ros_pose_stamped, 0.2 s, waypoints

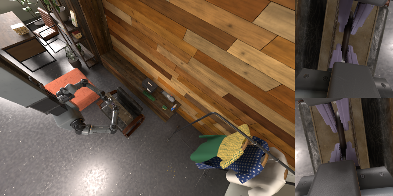R 500 -58 431, 22 48 -85, 94 11 31, 15. L 493 2 430, 33 -41 -85, -94 -12 -31, 15. Base. Camera 375 -811 2123, 34 30 -89, 77 -63 8
right_pose: {position: {x: 0.5000, y: -0.0578, z: 0.4315}, orientation: {x: -0.611, y: -0.743, z: -0.264, w: 0.068}}
right_gripper: {position: 0.0146}
left_pose: {position: {x: 0.4934, y: 0.0020, z: 0.4299}, orientation: {x: 0.696, y: -0.663, z: 0.272, w: 0.037}}
left_gripper: {position: 0.0146}
base: {forward: 0.0000, left: 0.0000, turn_left: 0.000}

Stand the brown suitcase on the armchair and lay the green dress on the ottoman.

right_pose: {position: {x: 0.5175, y: -0.0489, z: 0.4215}, orientation: {x: -0.612, y: -0.740, z: -0.267, w: 0.073}}
right_gripper: {position: 0.0546}
left_pose: {position: {x: 0.5165, y: -0.0013, z: 0.4239}, orientation: {x: 0.697, y: -0.658, z: 0.283, w: 0.037}}
left_gripper: {position: 0.0546}
base: {forward: -0.0002, left: -0.0001, turn_left: -0.001}
